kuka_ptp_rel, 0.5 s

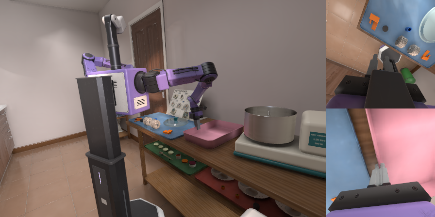R joints 107 58 42 107 64 75 47, 444 -341 47, -5 -15 -99, -35 -92 16, 3. L joints 157 47 25 114 -31 -84 60, 450 275 295, 1 0 -100, -1 -100 0, 20. Torso joints 800. Base. Camera -638 -767 463, 81 54 -22, 54 -84 -7

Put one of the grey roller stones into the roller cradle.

R: PTP_REL {A1 0.09, A2 -0.02, A3 0.02, A4 0.22, A5 -0.12, A6 0.11, A7 0.28}
R: GRIP(50.0)
L: PTP_REL {A1 5.56, A2 5.73, A3 -4.79, A4 2.93, A5 -5.15, A6 0.11, A7 -1.10}
